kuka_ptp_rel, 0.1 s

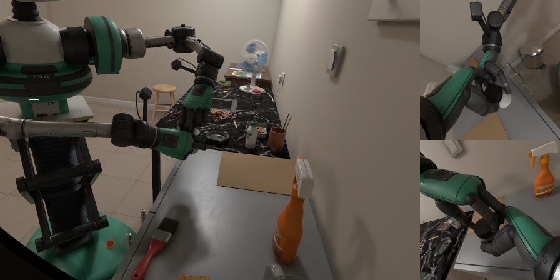R joints 75 -4 -83 64 -77 27 -150, 451 326 139, -51 71 -49, 82 58 -1, 49, tips 15 13 124, 23 76 126, 6 77 126, -10 43 56, -22 42 51. L joints 0 97 5 111 118 -54 -38, 451 324 174, 1 0 -100, -62 79 -1, 48, tips 15 -14 124, 24 -77 125, 6 -78 126, -10 -43 55, -22 -42 50. Torso joints 239. Camera 1023 -50 479, -71 56 -44, 59 81 8

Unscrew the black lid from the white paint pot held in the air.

R: PTP_REL {A1 -0.03, A2 -0.02, A3 0.05, A4 -0.06, A5 0.05, A6 0.04, A7 -0.09}
R: GRIP(33.8)
L: PTP_REL {A1 -0.32, A2 0.18, A3 0.20, A4 -0.04, A5 0.16, A6 0.14, A7 -0.07}
L: GRIP(51.2)
L: SET_thumb({thumb_x -0.5, thumb_y 1.3, thumb_z 0.0})
L: SET_index({index_x 0.0, index_y -2.0, index_z 0.1})
L: SET_middle({middle_x 0.0, middle_y -2.4, middle_z 0.1})
